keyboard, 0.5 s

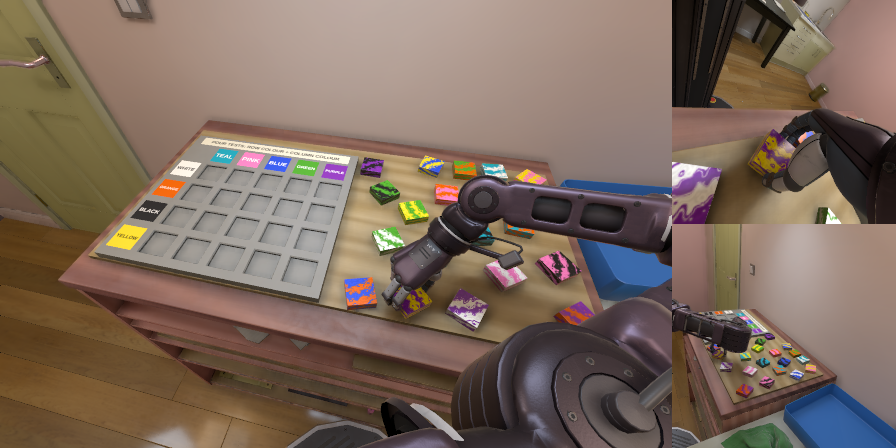R 125 464 235, 0 100 0, -89 0 -46, 47, tips 13 9 105, 20 68 105, 6 68 105, -8 33 52, -17 33 47. Base. Head -31 50. Camera 1383, 0 76 65, 100 0 0

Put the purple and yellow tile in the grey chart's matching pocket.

> a65 r43 w19 e14 x15 thumb 0 1 0 ring 0 0 -3 little -1 1 -3
